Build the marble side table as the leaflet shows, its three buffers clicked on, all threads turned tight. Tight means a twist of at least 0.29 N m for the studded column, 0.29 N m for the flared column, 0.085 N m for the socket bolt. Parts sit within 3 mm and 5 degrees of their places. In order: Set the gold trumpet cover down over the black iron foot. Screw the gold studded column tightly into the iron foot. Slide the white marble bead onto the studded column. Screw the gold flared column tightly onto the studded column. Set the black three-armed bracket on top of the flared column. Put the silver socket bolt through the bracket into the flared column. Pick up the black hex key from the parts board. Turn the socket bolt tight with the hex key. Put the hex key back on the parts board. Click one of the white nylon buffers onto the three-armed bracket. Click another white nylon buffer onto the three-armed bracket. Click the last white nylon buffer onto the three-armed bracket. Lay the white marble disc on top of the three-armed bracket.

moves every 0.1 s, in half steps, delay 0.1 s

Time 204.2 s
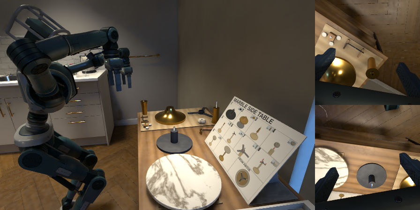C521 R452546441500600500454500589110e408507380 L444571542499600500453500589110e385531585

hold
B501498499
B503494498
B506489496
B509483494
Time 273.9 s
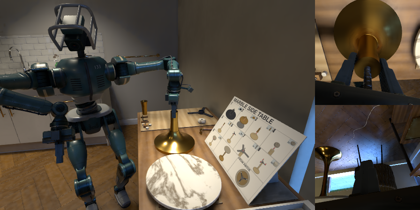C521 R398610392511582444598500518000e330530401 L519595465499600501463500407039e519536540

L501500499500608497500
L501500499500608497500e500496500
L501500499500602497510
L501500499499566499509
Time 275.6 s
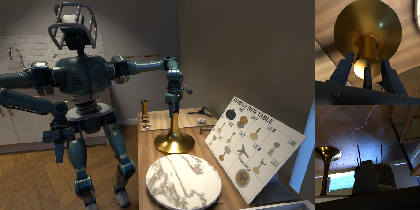C521 R398610392511582444598500518000e330529401 L519595465500600500453500412048e519536540

L500500500499384499500
L499498501499384501500
L499500501499384501500
L500500500499384501500
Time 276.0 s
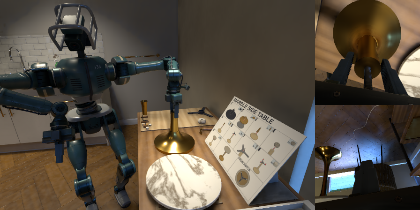C521 R398610392511582444598500518000e330530401 L519595465500600500549500413048e519536541

L500500500499384501500e500494500
L500500500499382501500
L500500500500384500500
L500502500501384501500
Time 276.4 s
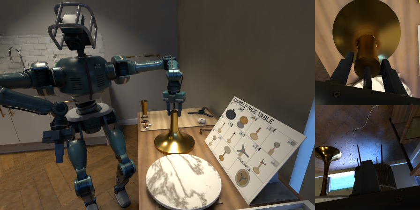C521 R398610392511582444598500518000e330529401 L519595466500600500599500484048e519535540

L501500499499384501500e500498500
L500500500497384500500
L500500500499384501500
L500500500499384501500e499492499
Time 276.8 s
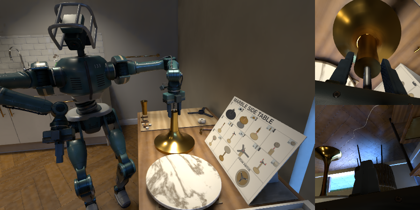C521 R398610392511582444598500518000e330529401 L519595465500600500575500566048e519535541

L500500500500384500500
L500498500500384500500
L500500500499384501500
L500500500499384501500
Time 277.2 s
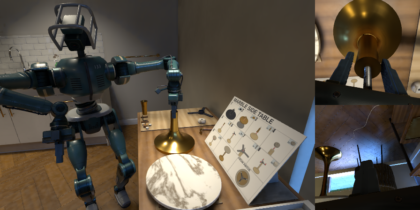C521 R398610392511582444598500518000e330530401 L519595465500600500495500600048e519535540

L500500500500386500500e500496500
L500500500500384500500
L500500500499384501500
L500502500499390501460e500498503
